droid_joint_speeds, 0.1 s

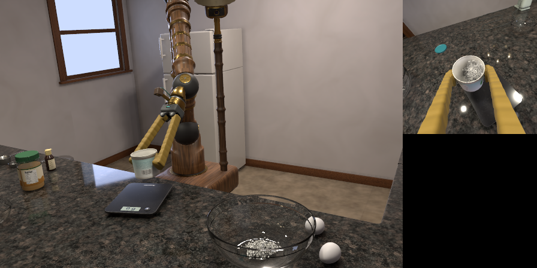R joints -37 10 125 -89 27 -58, 736 358 149, 78 1 -63, -7 -99 -10, 84. Camera 1533 1099 536, -80 -53 -28, -54 84 -6

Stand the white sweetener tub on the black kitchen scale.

[0.13, 0.08, 0.31, -0.85, -0.01, 0.57, 0.48]
